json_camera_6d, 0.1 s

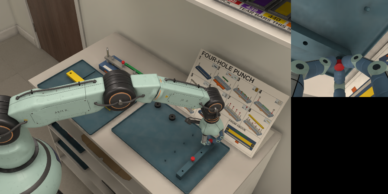R 271 179 1299, 14 66 74, 68 -60 41, 10, tips 0 -14 146, 11 6 145, -11 7 146. Base. Camera 1125, 0 -69 -73
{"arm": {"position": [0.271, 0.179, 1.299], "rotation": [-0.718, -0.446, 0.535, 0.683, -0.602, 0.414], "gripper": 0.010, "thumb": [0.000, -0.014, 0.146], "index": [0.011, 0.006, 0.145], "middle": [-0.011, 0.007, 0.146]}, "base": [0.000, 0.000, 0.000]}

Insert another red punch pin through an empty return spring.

{"arm": {"position": [0.271, 0.171, 1.290], "rotation": [-0.718, -0.446, 0.535, 0.683, -0.602, 0.414], "gripper": 0.000, "thumb": [0.000, -0.003, 0.141], "index": [-0.004, -0.002, 0.136], "middle": [0.004, -0.002, 0.136]}, "base": [0.000, 0.000, 0.000]}
